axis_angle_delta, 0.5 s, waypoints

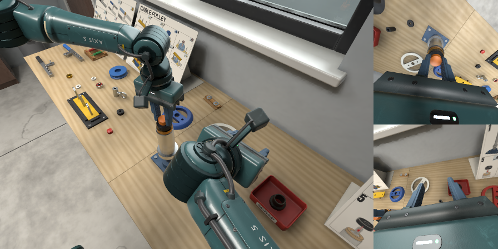R 521 -230 293, 82 -7 -57, -9 -100 -2, 58. L 509 4 233, 0 1 -100, -13 99 1, 26. Base. Camera 242 -299 654, 51 42 -75, 61 -79 -3

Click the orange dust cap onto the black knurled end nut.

right position: 0.0 0.0 0.0
left position: 0.1 0.0 -0.2; rotation: 0.53 0.83 -0.18 0.1; gripper: 1.7
